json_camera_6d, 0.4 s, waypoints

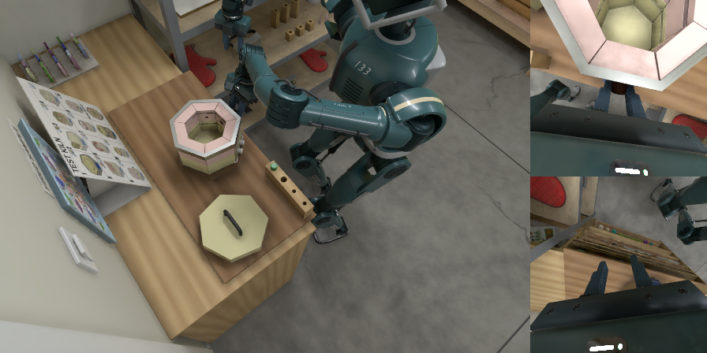R -111 -451 1220, -6 54 84, 93 34 -15, 40. L -100 -212 1153, -30 66 69, -68 -66 33, 25. Base. Camera 1872, 2 -46 -89
{"right": {"position": [-0.111, -0.451, 1.220], "rotation": [0.364, -0.772, 0.521, 0.929, 0.339, -0.147], "gripper": 0.040}, "left": {"position": [-0.100, -0.212, 1.153], "rotation": [-0.672, 0.374, -0.639, -0.679, -0.656, 0.329], "gripper": 0.025}, "base": [0.000, 0.000, 0.000]}

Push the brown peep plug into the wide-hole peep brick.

{"right": {"position": [-0.112, -0.450, 1.220], "rotation": [0.363, -0.772, 0.521, 0.930, 0.334, -0.153], "gripper": 0.040}, "left": {"position": [-0.104, -0.210, 1.152], "rotation": [-0.671, 0.383, -0.635, -0.683, -0.653, 0.328], "gripper": 0.016}, "base": [0.000, 0.000, 0.000]}
